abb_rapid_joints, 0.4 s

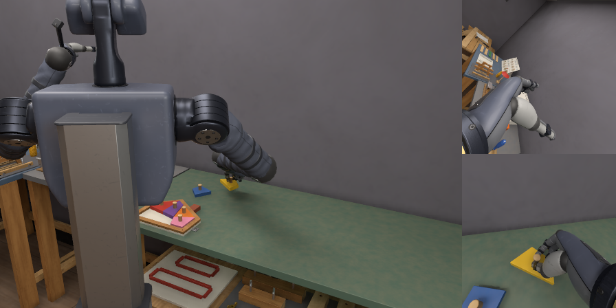R joints 40 35 -51 71 5 -61 117, 692 -344 883, 49 18 -86, 40 -91 4, 2, tips 15 35 124, 16 60 125, 7 44 68, -10 40 61, -21 40 55. L joints 59 29 -21 129 9 -89 123, 573 187 1445, 82 -57 2, -57 -82 -2, 96, tips 15 12 123, 21 -106 124, 4 -106 125, -13 -107 122, -28 -104 102. Torso joints 798. Base. Camera -853 -199 1515, 94 -9 -32, -9 -100 1
T_ROB_R: MoveAbsJ [40.2,35.4,-51.0,71.3,5.4,-60.6,117.1], vmax, fine, tool0;
T_ROB_R: g_MoveTo 1.7;
T_ROB_R: Set_thumb [15.0,35.1,124.3];
T_ROB_R: Set_index [16.2,60.0,125.4];
T_ROB_R: Set_middle [6.6,43.7,68.4];
T_ROB_R: Set_ring [-9.9,40.0,60.7];
T_ROB_R: Set_little [-21.1,39.6,54.9];
T_ROB_L: MoveAbsJ [59.1,29.1,-21.1,129.2,8.9,-89.2,122.9], vmax, fine, tool0;
T_ROB_L: g_MoveTo 96.0;
T_ROB_L: Set_thumb [15.0,12.0,123.1];
T_ROB_L: Set_index [21.1,-105.6,124.2];
T_ROB_L: Set_middle [4.0,-106.2,125.3];
T_ROB_L: Set_ring [-12.6,-106.9,121.5];
T_ROB_L: Set_little [-28.2,-104.4,102.2];
Set_torso [798.2];
Set_base [0.0,0.0,0.0];

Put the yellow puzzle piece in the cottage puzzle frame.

T_ROB_R: MoveAbsJ [36.3,40.6,-51.6,93.6,7.4,-69.5,114.3], vmax, fine, tool0;
T_ROB_R: g_MoveTo 0.0;
T_ROB_R: Set_thumb [16.7,45.2,120.6];
T_ROB_R: Set_index [17.6,49.4,122.1];
T_ROB_R: Set_middle [6.7,43.7,63.5];
T_ROB_R: Set_ring [-9.9,41.0,57.6];
T_ROB_R: Set_little [-21.3,41.0,51.6];
Set_base [0.1,-0.1,0.0];
